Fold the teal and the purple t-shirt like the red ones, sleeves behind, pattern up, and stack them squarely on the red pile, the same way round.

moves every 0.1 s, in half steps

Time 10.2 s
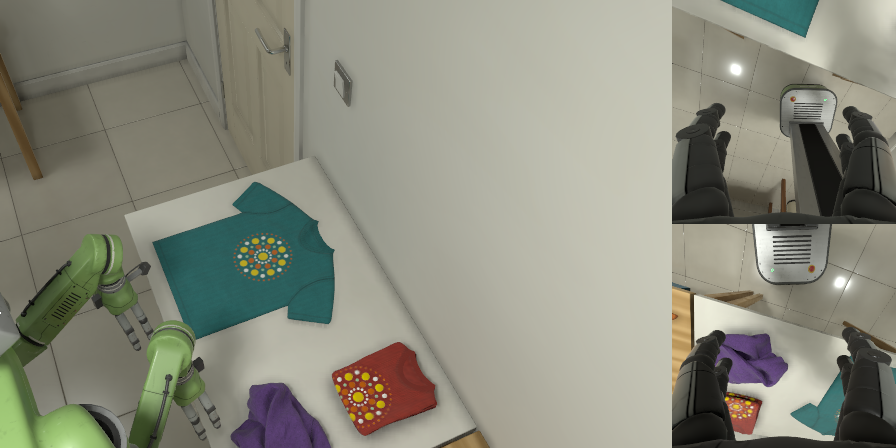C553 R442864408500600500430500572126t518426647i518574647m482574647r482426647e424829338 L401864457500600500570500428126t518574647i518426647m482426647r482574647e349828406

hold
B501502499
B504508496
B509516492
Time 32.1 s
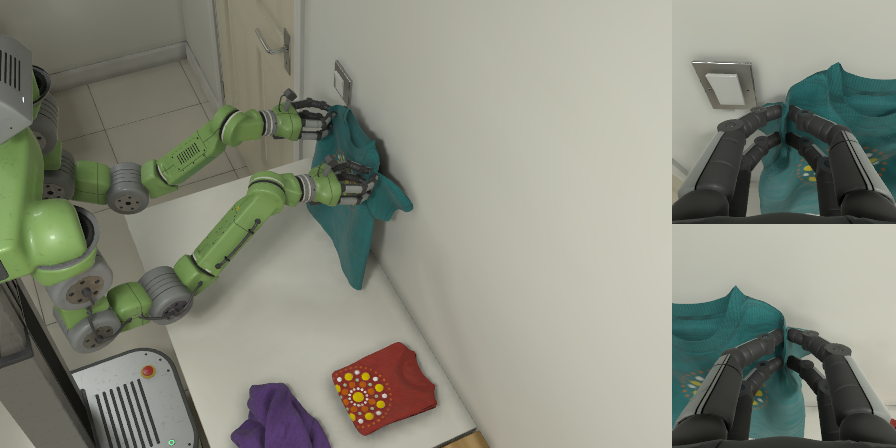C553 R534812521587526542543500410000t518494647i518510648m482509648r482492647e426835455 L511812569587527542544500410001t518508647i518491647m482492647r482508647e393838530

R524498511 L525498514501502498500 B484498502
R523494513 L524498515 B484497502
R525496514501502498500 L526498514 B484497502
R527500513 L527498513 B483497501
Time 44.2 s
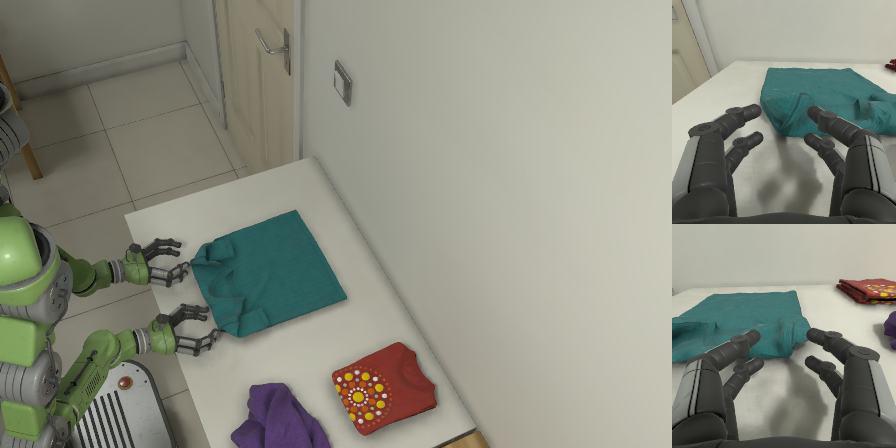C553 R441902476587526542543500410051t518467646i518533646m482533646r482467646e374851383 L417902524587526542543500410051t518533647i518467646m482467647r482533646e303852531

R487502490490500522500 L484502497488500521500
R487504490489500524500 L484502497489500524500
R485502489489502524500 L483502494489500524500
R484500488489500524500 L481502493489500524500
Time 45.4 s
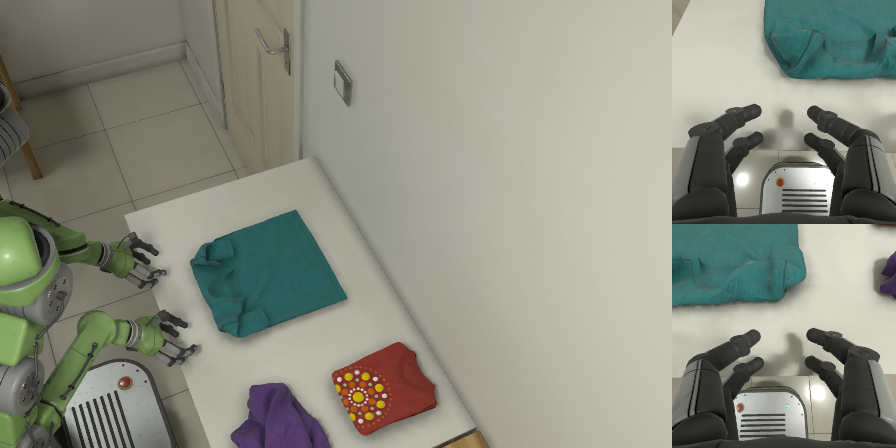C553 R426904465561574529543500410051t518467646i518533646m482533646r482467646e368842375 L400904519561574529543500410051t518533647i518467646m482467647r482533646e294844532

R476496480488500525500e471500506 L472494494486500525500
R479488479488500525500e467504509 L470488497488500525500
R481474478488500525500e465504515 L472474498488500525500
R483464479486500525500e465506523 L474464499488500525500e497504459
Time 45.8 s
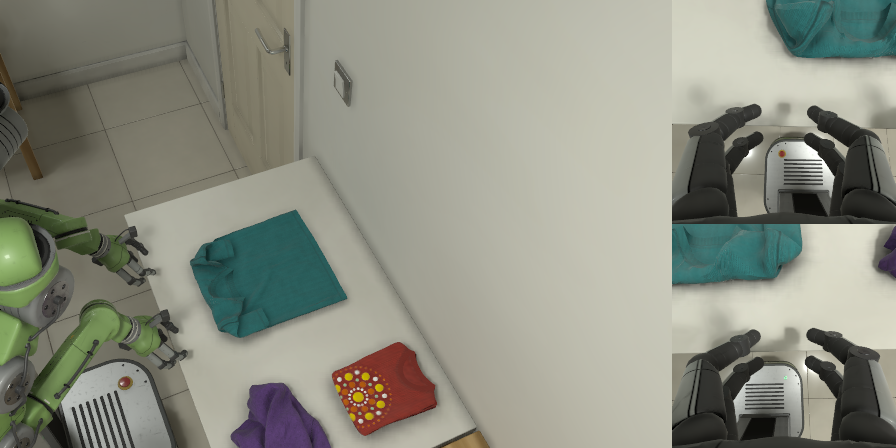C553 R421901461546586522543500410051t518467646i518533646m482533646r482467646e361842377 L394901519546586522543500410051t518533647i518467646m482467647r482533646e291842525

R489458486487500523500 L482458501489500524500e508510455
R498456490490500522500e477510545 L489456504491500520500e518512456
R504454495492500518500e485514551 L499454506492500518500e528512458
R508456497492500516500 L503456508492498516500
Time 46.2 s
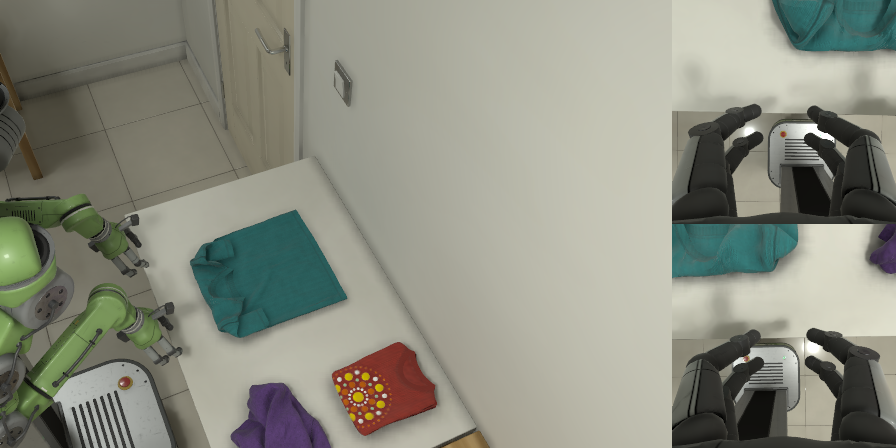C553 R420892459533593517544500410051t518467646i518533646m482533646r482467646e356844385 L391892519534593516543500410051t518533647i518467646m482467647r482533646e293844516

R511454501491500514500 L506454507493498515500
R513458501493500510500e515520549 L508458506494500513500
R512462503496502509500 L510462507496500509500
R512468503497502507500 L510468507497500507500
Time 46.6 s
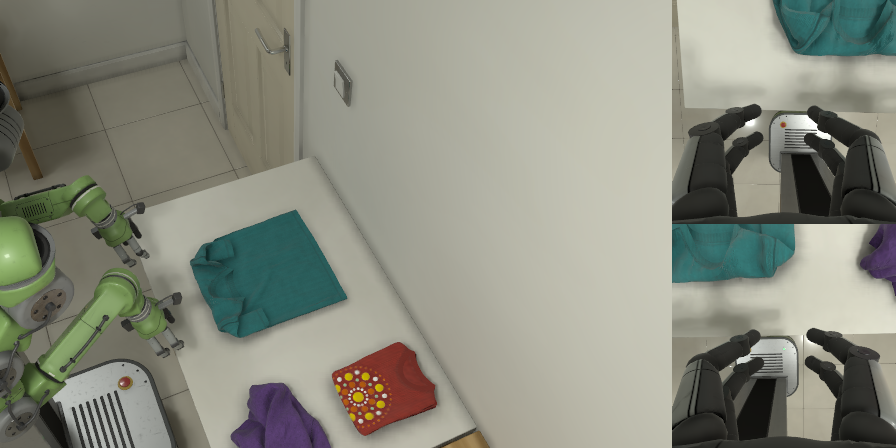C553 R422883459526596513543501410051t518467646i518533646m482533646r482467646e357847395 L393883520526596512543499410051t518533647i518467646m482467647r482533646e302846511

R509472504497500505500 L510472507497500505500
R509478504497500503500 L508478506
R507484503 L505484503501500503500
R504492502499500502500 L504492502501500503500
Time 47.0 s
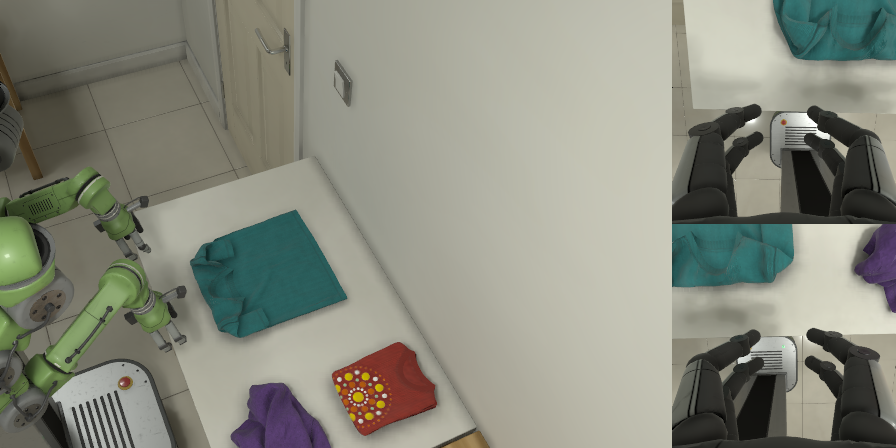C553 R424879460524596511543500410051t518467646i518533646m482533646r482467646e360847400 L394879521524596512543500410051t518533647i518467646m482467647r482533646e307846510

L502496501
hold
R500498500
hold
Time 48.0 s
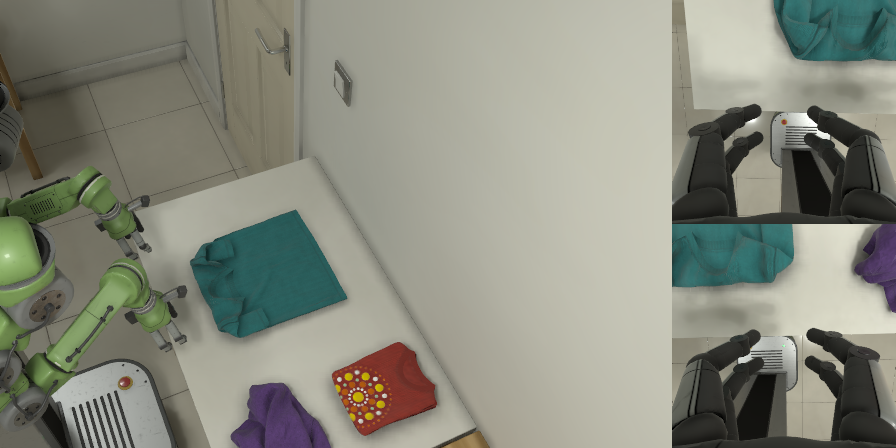C553 R424879460523597511543500410051t518467646i518533646m482533646r482467646e361847401 L394879521524596511543500410051t518533647i518467646m482467647r482533646e308846510

hold
B504500500
B515501500
B530502499
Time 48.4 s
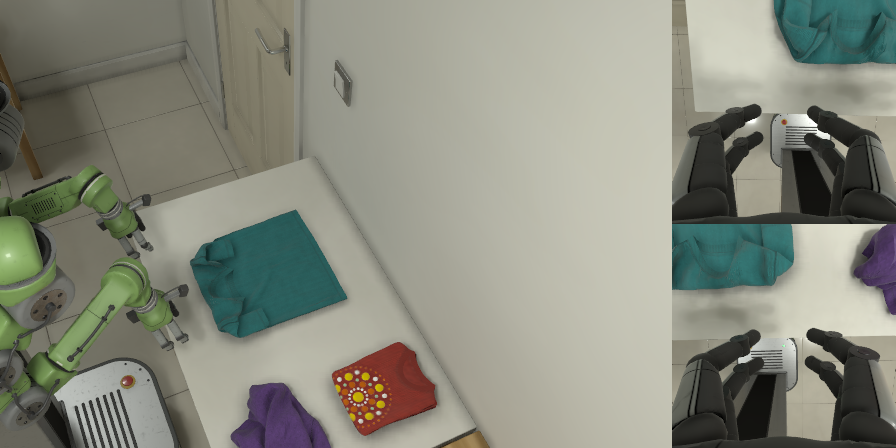C553 R426878461524596512543500410051t518467646i518533646m482533646r482467646e363847402 L396878523524596512543500410051t518533647i518467646m482467647r482533646e310846511

B542503499
B545503499
B540502499
B528501499
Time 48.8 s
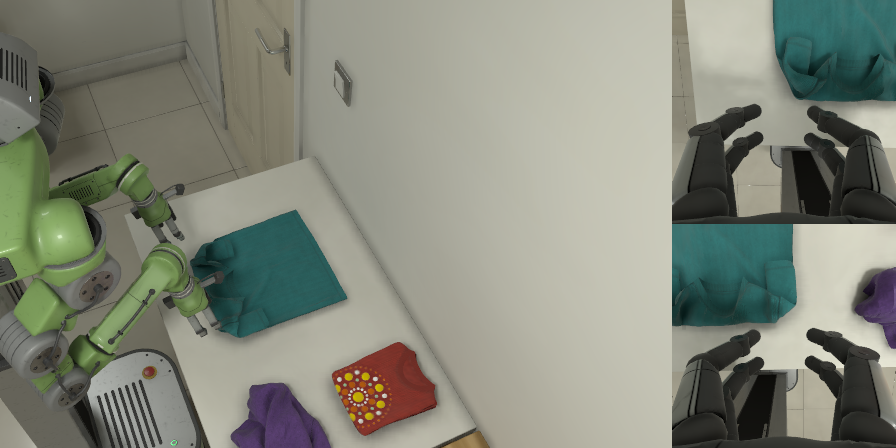C553 R445879471523597511543500410051t518467646i518533646m482533646r482467646e378847411 L415880533523597511543500410051t518533647i518467646m482467647r482533646e326846519

hold
hold
L486494491
hold
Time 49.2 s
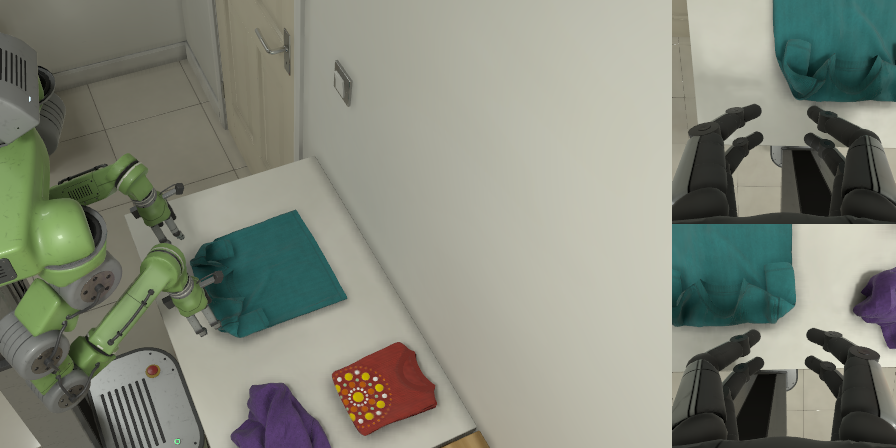C553 R442878469524596512543500410051t518467646i518533646m482533646r482467646e380847411 L413879531524596512543500410051t518533647i518467646m482467647r482533646e327846521

hold
hold
hold
hold
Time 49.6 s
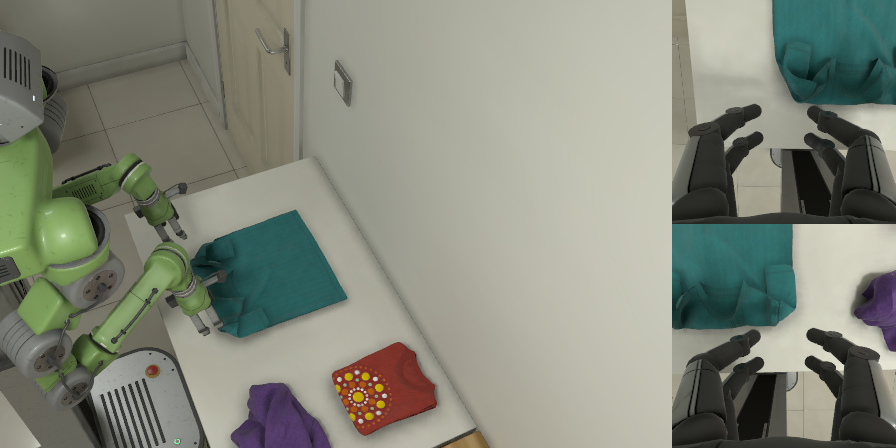C553 R444879471523597511543500410051t518467646i518533646m482533646r482467646e380847412 L415879533523597511543500410051t518533647i518467646m482467647r482533646e328846521

hold
hold
hold
R504500502t500506500i500494500m500494500r500506500 L504500502t500494500i500506500m500505500r500494500
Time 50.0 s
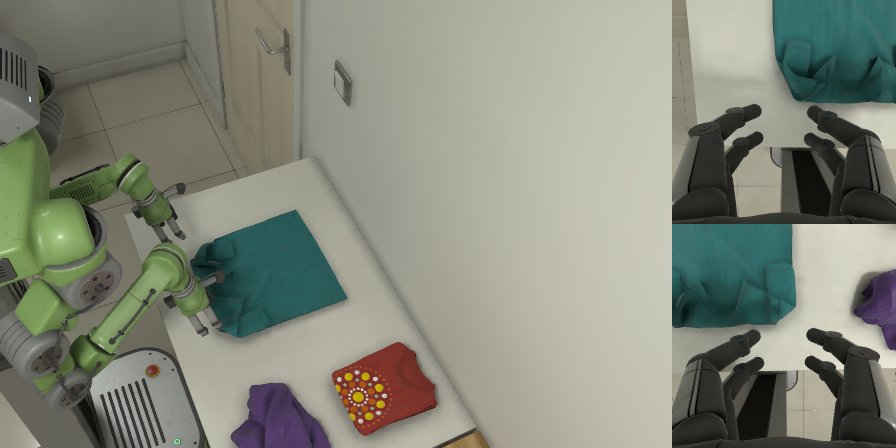C553 R444879470524596511543500410051t518467646i518533646m482533646r482467646e380847412 L414879532524596512543500410050t518533647i518467646m482467647r482533646e328846521

R509500504t500510500i500490500m500490500r500510500 L509500504t500490500i500510500r500490500
R516500508t500507499i500489498m500489498r500511498 L516500508t500495500i500505500m500505500r500495500
R520500509499500502500t500500501i500499500m500499500r500501500 L521500512499500502500t500495500i500505500m500505500r500495500
R527500513t500502501i500498501m500498501r500502501 L526500514i500503500m500505500r500497500
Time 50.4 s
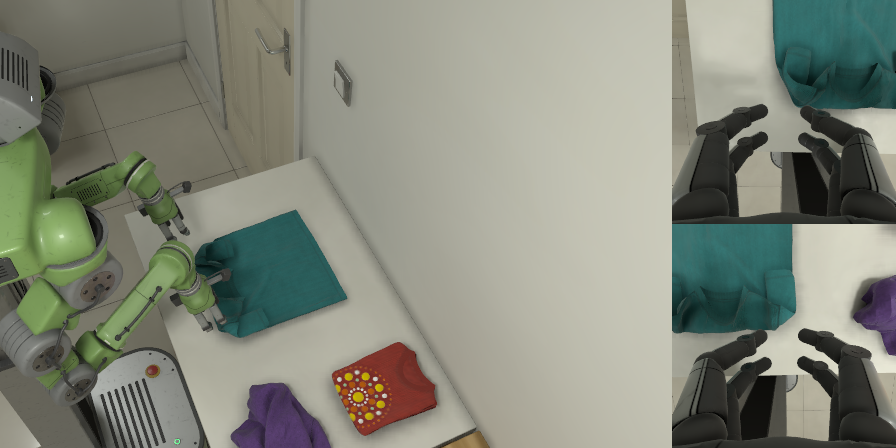C553 R447879472523597511543500410035t518474647i518525646m482525646r482476646e382848415 L418879534523597511543500410034t518525647i518475646m482474647r482525646e332847520

R532500517t500510498i500487497m500487497r500513497 L533500515m500503499
R540502518499500502500t500502500i500499501m500499501r500501501 L542500519499500502500t500492498i500511497m500511497r500489497
R547502522t500499500i500501501m500501501r500498501 L548500524t501500500i500501500m500502500r500499500
R554502525499500502500t500497501 L554502527498500504500
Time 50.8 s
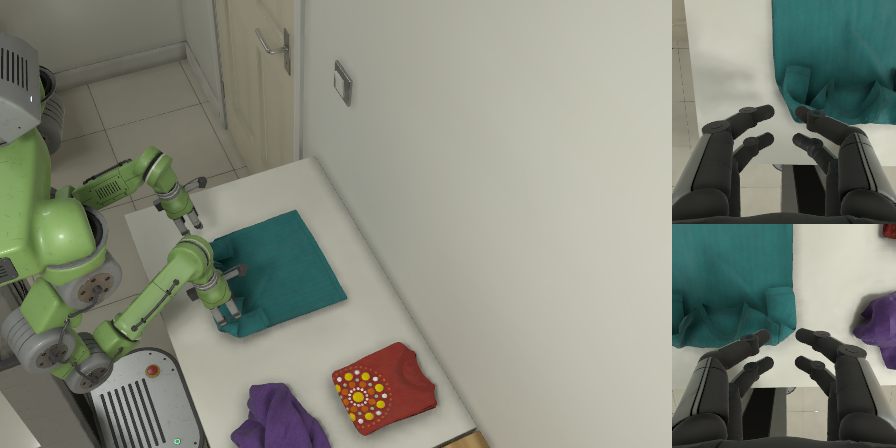C553 R456879476522597511543500410029t518477646i518522647m482522647r482478647e388849422 L427879538522597511543500410024t519521646i518480645m482480646r482520646e342848520

R557502529498500504500 L557504529498500504500t500504501
R563504531498500504500i500501500m500501500 L563504531498500504500
R566504533498500504500 L566506535498500504500
R566506533498500504500 L566506533498500504500
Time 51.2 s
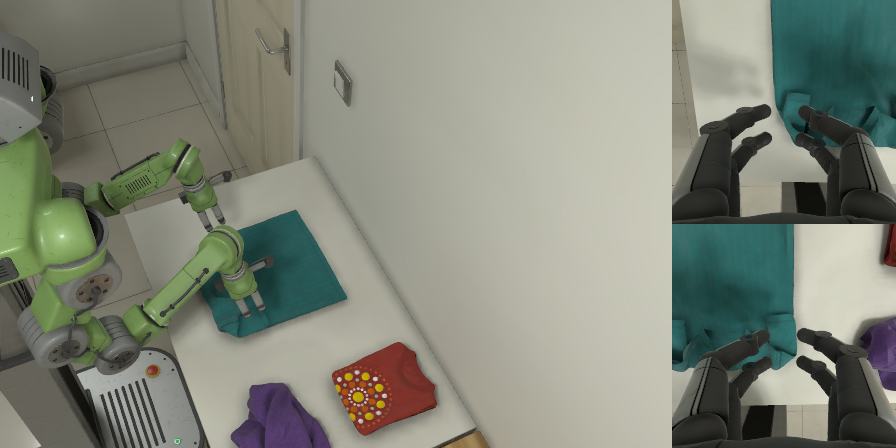C553 R470880483518598509543500410030t518477646i518523647m482523647r482477647e400850433 L441881545518598509543500410030t518523647i518478646m482478646r482522646e358849523

R565508532498500504500 L565506532498500504500
R563508531498500504500 L563508531498500504500
R561508530498498504500 L561510530498500504500
R559510529498498504500 L559510529498500504500
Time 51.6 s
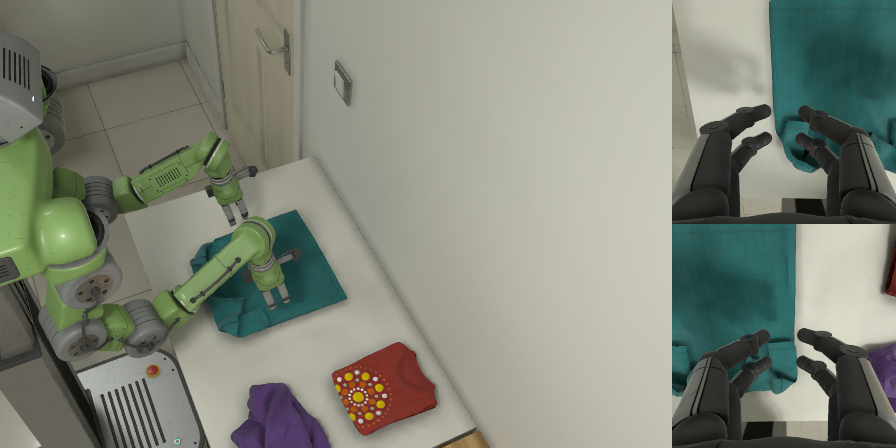C553 R483883490514599507544500410030t518477646i518523647m482523647r482477647e414848443 L454883552514599507543500410030t518523647i518478646m482478646r482522646e374848527

R560512528498500504500 L557510529498500504500
R558512527498500504500 L555512528497498503500
R555512528498500504500 L554512527497498503500
R554514527498500504500 L552514526498500504500
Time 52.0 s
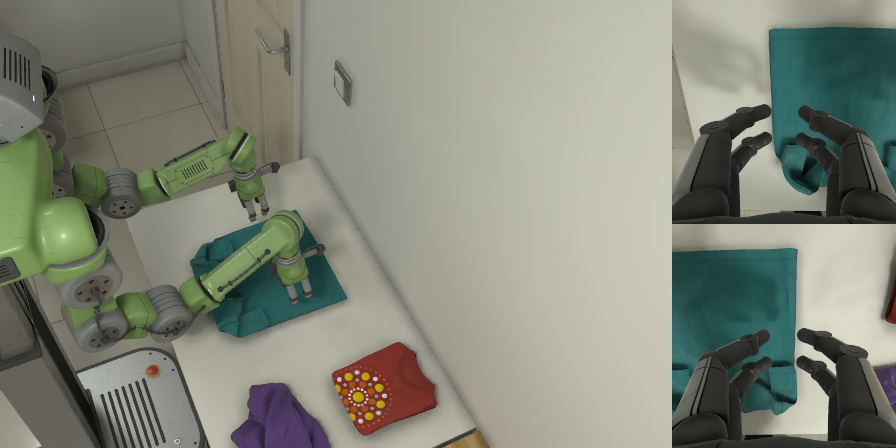C553 R496886496510599505543500410030t518477646i518523647m482523647r482477647e426846450 L466886558510599505544500410030t518523647i518478646m482478646r482522646e387845532

R554516525498500504500 L552514526498500504500
R554518525498500504500 L552516526498500504500
R554520525498500504500 L551520523498500504500
R555528528497500505500 L553530524497500505500
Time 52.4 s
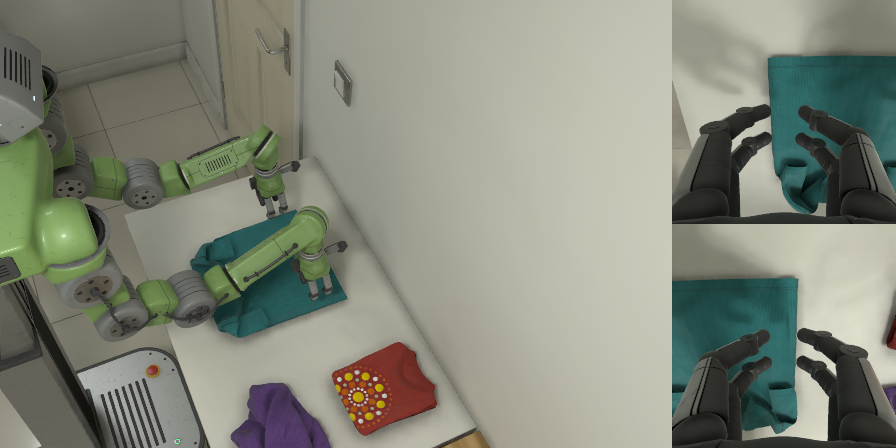C553 R508891501506600503544500410030t518477646i518523647m482523647r482477647e438841457 L478891563506600503544500410030t518523647i518478646m482478646r482522646e400841536

R557538529497500507500 L552538526497500507500
R552544526497500507500 L546542524497500507500
R542544519497500505500 L540544518497500505500
R527542513 L525542512
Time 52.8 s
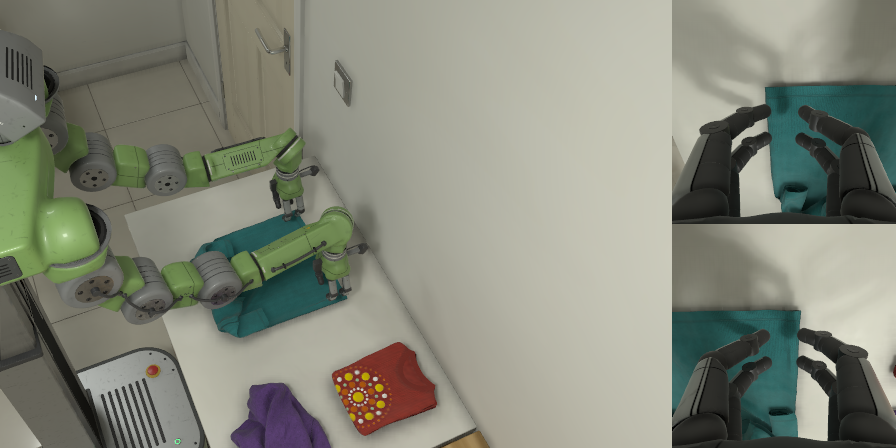C553 R518900506500600500544500410030t518477646i518523647m482523647r482477647e451834465 L488900568500600500544500410030t518523647i518478646m482478646r482522646e413834542

R516538508500500500500 L515538507498500499500
R505534503 L504534502
R500530500 L500530500
R496528498 L496526498
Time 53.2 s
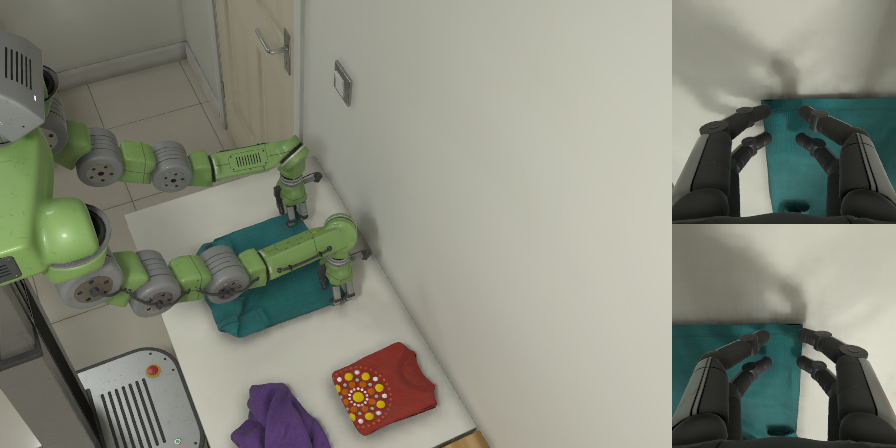C553 R520907507500600500544500410030t518477646i518523647m482523647r482477647e455831467 L489908569500600500543500410030t518523647i518478646m482478646r482522646e417832543

R498520499 L496520498
R496514498 L498514499
R498506499 L498508499
hold
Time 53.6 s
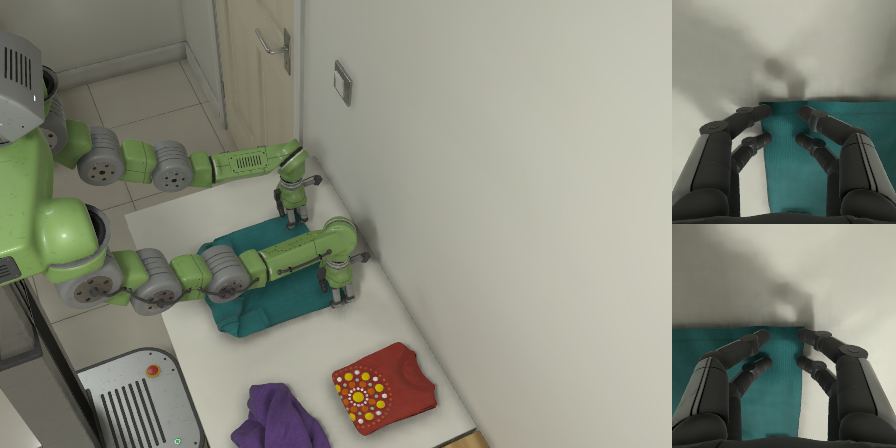C553 R520910507500600500544500410030t518477646i518523647m482523647r482477647e455831467 L489910569500600500544500410029t518523647i518478646m482478646r482522646e417832543

R496502498 Lm500499500
hold
Lr500501500
Rt500502500i500497500m500497500r500503500 Lt500497500i500502500m500502500r500498500
Rt500504500i500495500m500495500r500505500 Lt500495500i500504500m500504500r500496500
R496502500t500504500i500495500m500495500 L497502497
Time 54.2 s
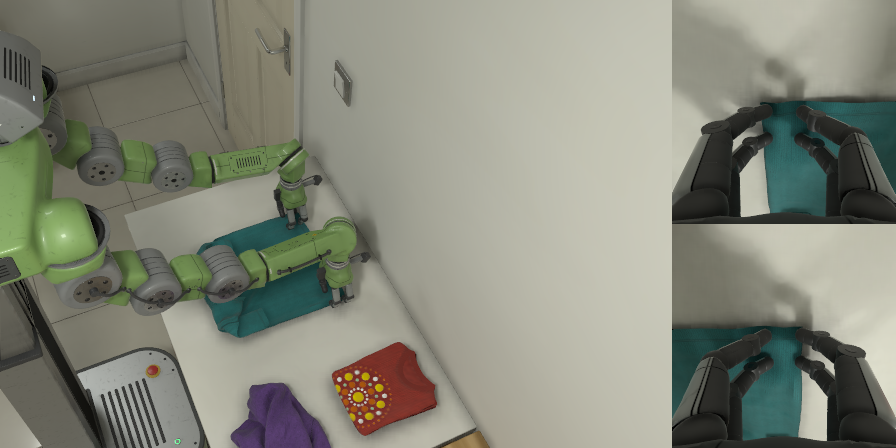C553 R520910507500600500544500410024t518480646i518520647m482520647r482480647e455831467 L489910569501600500544499410024t518520647i518480646m482480646r482520646e417832544

R495502502t500505500i500495500m500495500r500505500 L498502495t500495500i500504500m500504500r500496500
R495502502t500505500i500495500m500495500r500505500 L499502493t500495500i500504500m500504500r500496500
R495502502t500505500i500495500m500495500r500505500 L499502493t500495500m500504500r500496500
R494502504t500505500i500494500m500495500r500505500 L499502493t500495500i500504501m500504501r500496501
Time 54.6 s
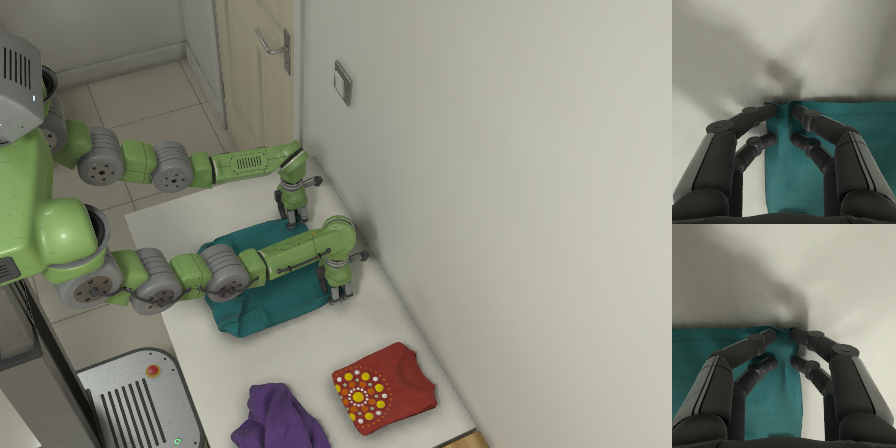C553 R520910508500600500544500410014t518485647i518515647m482515647r482485647e455831468 L490910568501600500543499410015t518515647i518484646m482484646r482516646e417832543

R494502504t500505500i500494500m500495500r500505500 L499502493t500495500i500504501m500504501r500496501
R495502502t500505500i500494500m500494500r500505500 L499502493t500495500i500504500m500505500r500496500
R495502502t500505500i500494500m500494500r500505500 L499504493t500494500i500506500m500506500r500495500
R494502504t500505500i500494500m500494500r500505500 L499504493t500494500i500506500m500506500r500495500
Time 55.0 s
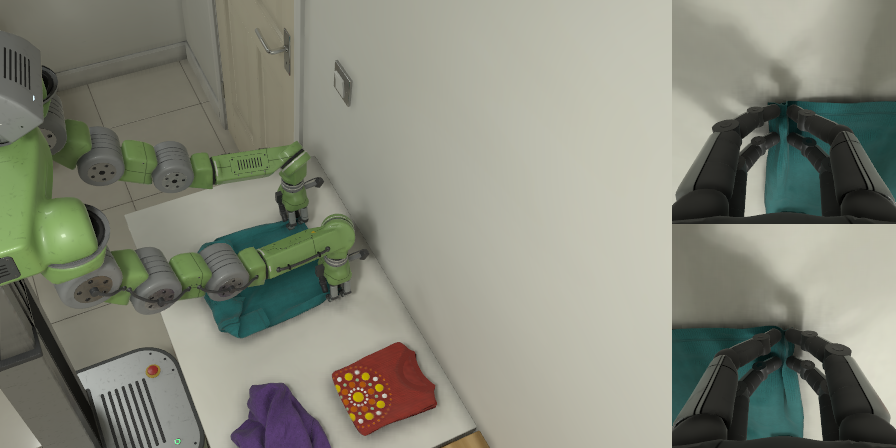C553 R519910509500600500543500410002t518491647i518508647m482509647r482490647e455831468 L490910567501600500544499410005t518509647i518489647m482489647r482511647e418832543

Rt500505500i500494500m500494500r500505500 Lt500494500m500506500r500495500
R495502502t500506499i500493499m500493499r500506499 L496504494t500494500i500506500m500506500r500495500
Rt500507499i500492498m500492498r500507499 Lt500497499i500507499m500507499r500494500
Rt500502499i500496498m500496498r500508499 Li500503499m500508499r500493500
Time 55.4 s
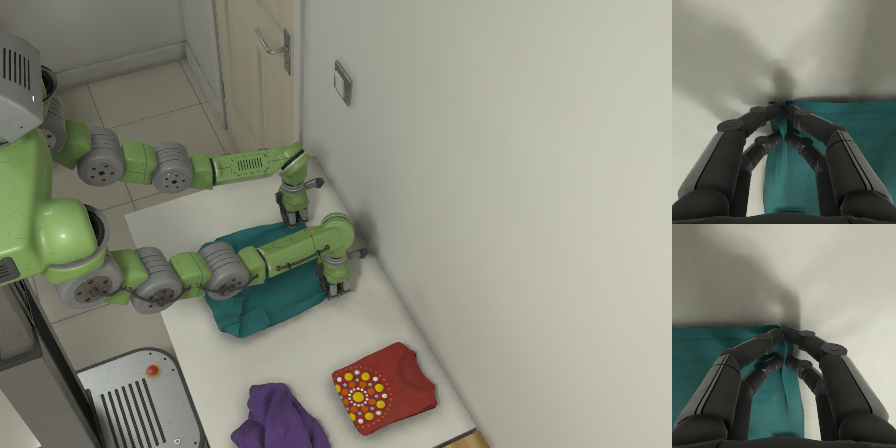C553 R519910510500600500544500410000t518492648i518508649m482508649r482491648e455830469 L491909566501600500544500410002t518507648i518490648m482491648r482509648e418832542

Rt500509496i500486494m500487494r500512495 Lt500499498i500503498m500504498r500492499
Rt500520489i500470483m500470483r500527484 Lt500486493i500519490m500519490r500482490
Rt500530481i500458470m500457470r500539471 Lt500475486i500534479m500534478r500468478
Rt500532479i500455466m500454466r500543468 Lt500468479i500544468m500545466r500458467
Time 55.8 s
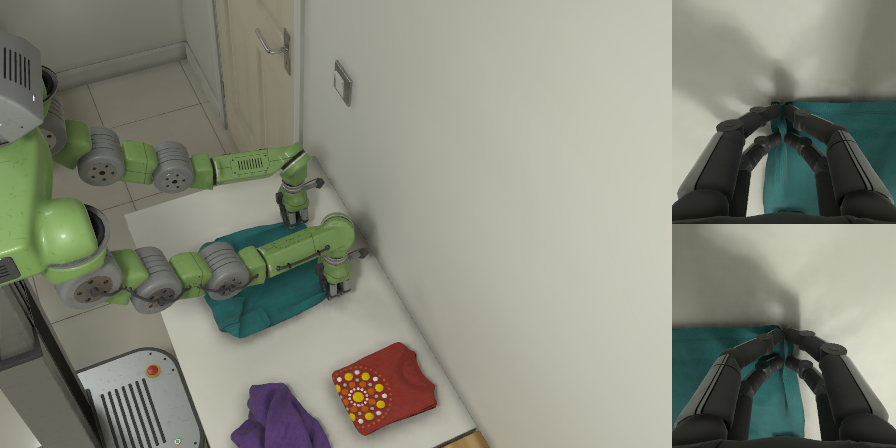C553 R519910510500600500544500410000t518493647i518507648m482508648r482492648e455830469 L491910566501600500544500410000t518505647i518490647m482491648r482507647e418832542

Rm500455466 Lt500469480
Lm500544468r500459469
Rr500542468
R495500497 L496500498
R495494497501500498500 L495494497
R493484497 L495484497503500499500
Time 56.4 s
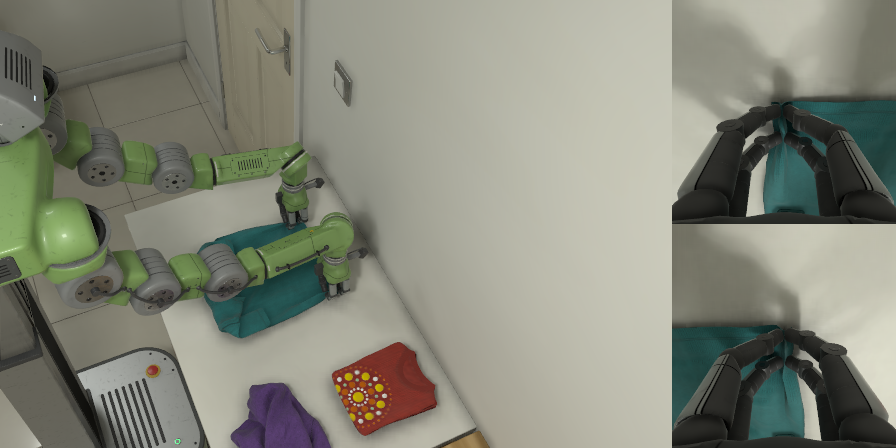C553 R519909510501600500544500410000t518493647i518507648m482508648r482492648e454831468 L490909566500600500544500410000t518505647i518490647m482491648r482507647e418832542

R491472496502500496500 L495472497504500495500
R489460495503500493500 L495460497503500493500
R487454494505500489500 L493454497504500491500
R485448493506500487500 L492450498506500487500
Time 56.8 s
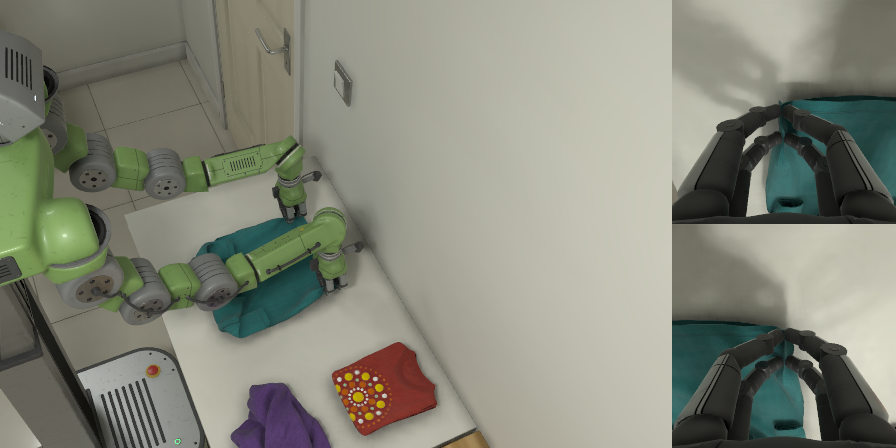C553 R517901509507600503544500410000t518493647i518507648m482508648r482492648e449836465 L490901566506600503544500410000t518505647i518490647m482491648r482507647e413835540

R485448493506500487500 L493450497507500485500
R486448491507500485500 L491448496507500485500
R486450491508500484500 L489448495508500484500
R484450492508500482500 L487450494510500483500
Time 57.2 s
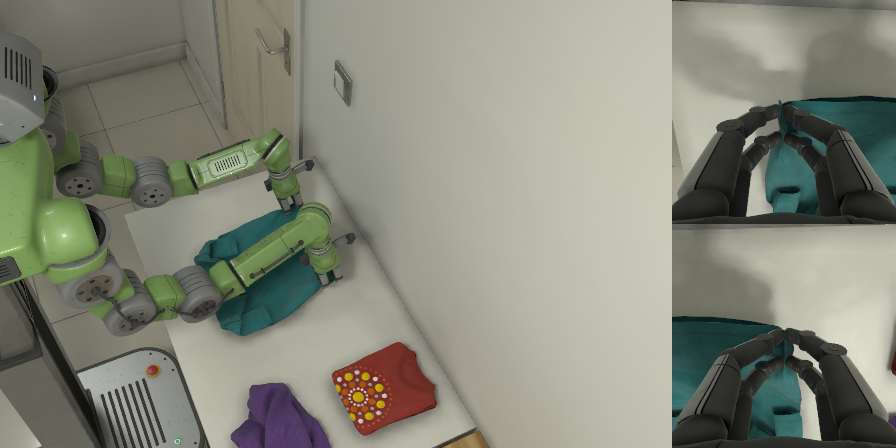C553 R515890508519598509544500410000t518493647i518507648m482508648r482492648e441841460 L489890565518598509544500410000t518505647i518490647m482491648r482507647e405840537

R484450492509500480500 L486450491511500481500
R484450492512500479500 L484450492510500478500
R484450492512500479500 L482450492511500476500
R482452492511500476500 L480452491511500476500
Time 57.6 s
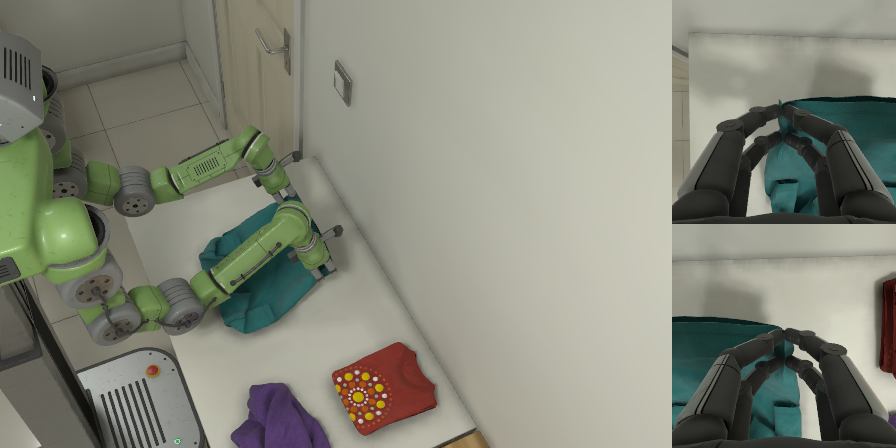C553 R512879507534593517544500410000t518493647i518507648m482508648r482492648e432846455 L486879564534593516544500410000t518505647i518490647m482491648r482507647e395845533

R482454492513500473500 L480452491514500475500
R482456492513500473500 L480456491514500474500
R484458492512500475500 L479460488513500473500
R485464493511500476500 L481464489511500476500
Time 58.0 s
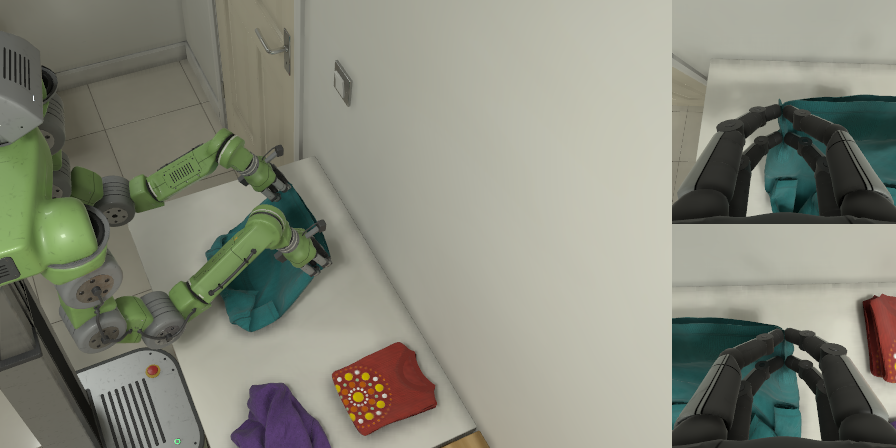C553 R509870505551583524544500410000t518493647i518507648m482508648r482492648e422850449 L482870562551582524543500410000t518505647i518490647m482491648r482507647e383849529

R487472494509500480500 L485472493508500482500
R491482496507500485500 L491482496506500487500
R496490498504500491500 L495490497504500491500
R498496499 L496496498
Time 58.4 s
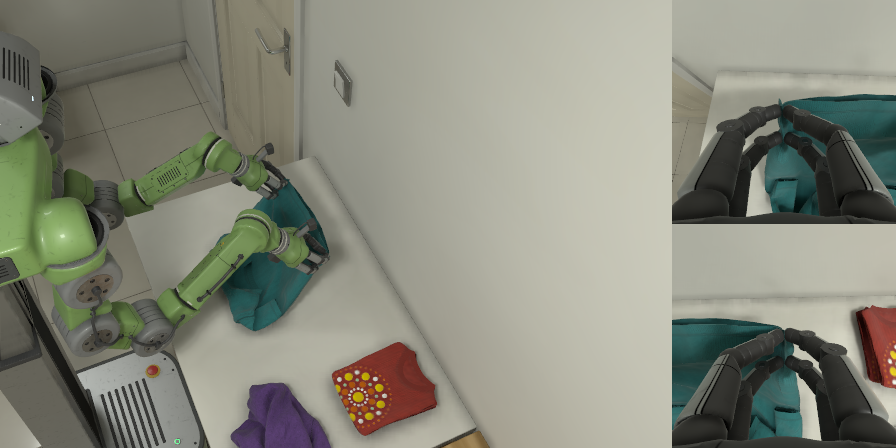C553 R508866505558576528544500410000t518493647i518507648m482508648r482492648e416852445 L481866561558577528543500410000t518505647i518490647m482491648r482507647e377851527

hold
hold
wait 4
L498498499
R496496498 L496496498
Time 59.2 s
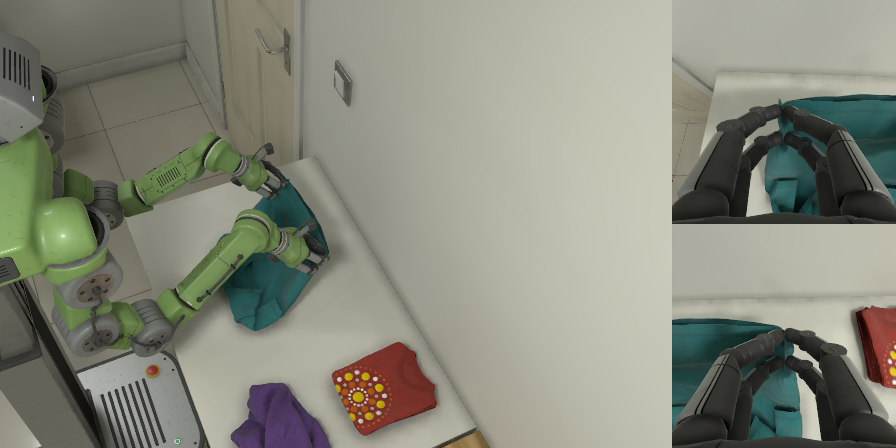C553 R508866505558576528544500410000t518493647i518507648m482508648r482492648e416852445 L481866561558577528543500410000t518505647i518490647m482491648r482507647e377852527

R496492498501500498500 L496492498501500498500
R493486497502500496500 L493486497502500496500
R492480494503500495500 L491480496503500495500
R487474494503500493500 L487474494503500493500
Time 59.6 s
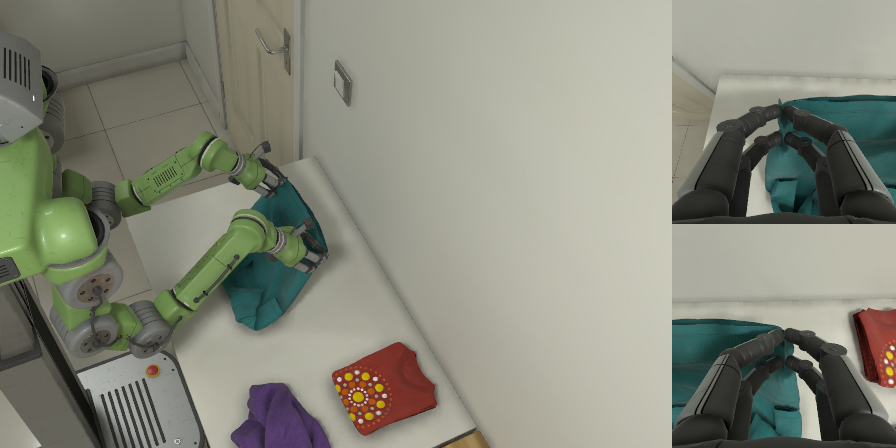C553 R507863504560574529544500410000t518493647i518507648m482508648r482492648e415852444 L479863561560575529544500410000t518505647i518490647m482491648r482507647e375852527

R485468493503500493500 L485468493503500493500
R484462492504500491500 L484462492504500491500
R482456492507500490500 L482456492507500490500
R480452491508500488500 L480452491508500488500
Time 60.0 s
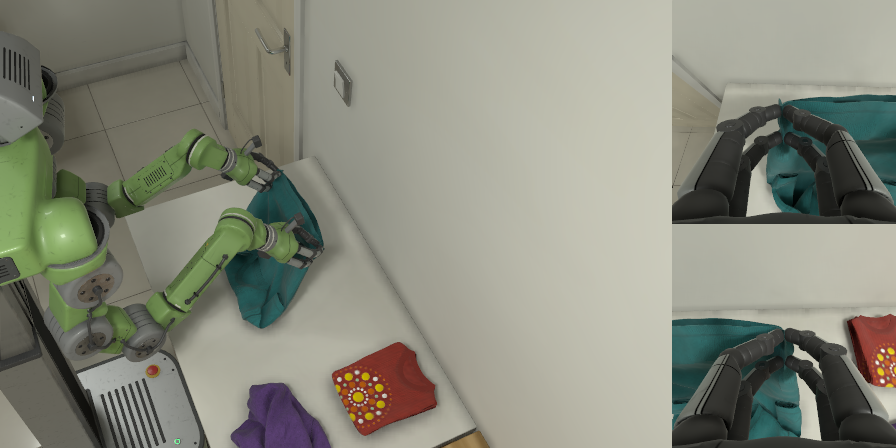C553 R503855503565569532544500410000t518493647i518507648m482508648r482492647e412853442 L476855559565569532543500410000t518505647i518490647m482491648r482507647e372852526

R480446491506500487500 L480448491506500487500
R481446489506500487500 L481448489506500487500
R481448489506500487500 L483446490506500487500
R482448492506500487500 L482446492506500487500
